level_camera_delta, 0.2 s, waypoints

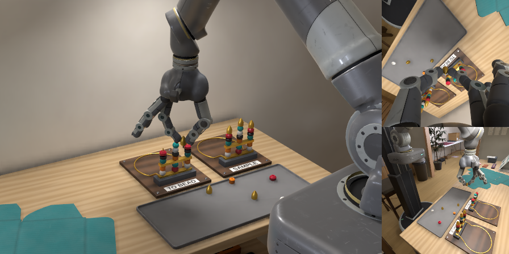R 0 606 1258, 0 100 0, -95 0 30, 10, tips 0 -18 176, 30 111 168, 0 16 178, -30 110 167. Camera 782, 1 42 91, 100 -3 0

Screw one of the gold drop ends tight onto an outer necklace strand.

R463504536500469500490t500503499i500500500m500494498r500499500
